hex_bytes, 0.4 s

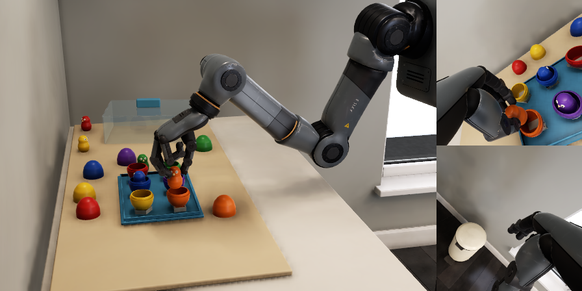R 609 396 1736, 0 100 0, -36 0 93, 96, tips 17 -13 122, 29 106 123, 6 107 125, -18 107 121. L -94 453 1101, -1 100 -1, 96 1 29, 20, tips 16 -28 123, 25 -65 125, 6 -63 124, -14 -42 56. Base. Camera 1386, 0 34 94, 100 1 0

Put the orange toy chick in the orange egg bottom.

80080080080080080000080080080080080080080080080080080080081E84681E800800800F40800800800800800800800800800800800800800800800
